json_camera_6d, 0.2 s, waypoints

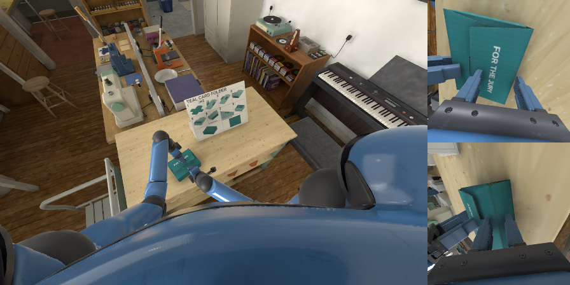R -133 164 860, -45 -12 88, 44 83 34, 27. L -205 91 883, 24 51 83, -63 -57 53, 64. Base. Camera 876, 0 -50 -87
{"right": {"position": [-0.133, 0.164, 0.860], "rotation": [0.775, -0.546, 0.318, 0.444, 0.828, 0.342], "gripper": 0.027}, "left": {"position": [-0.205, 0.091, 0.883], "rotation": [-0.739, 0.649, -0.182, -0.629, -0.567, 0.532], "gripper": 0.064}, "base": [0.000, 0.000, 0.000]}

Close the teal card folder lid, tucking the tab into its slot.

{"right": {"position": [-0.133, 0.165, 0.861], "rotation": [0.775, -0.546, 0.317, 0.447, 0.829, 0.336], "gripper": 0.027}, "left": {"position": [-0.201, 0.096, 0.883], "rotation": [-0.738, 0.650, -0.182, -0.630, -0.566, 0.532], "gripper": 0.064}, "base": [0.000, 0.000, 0.000]}
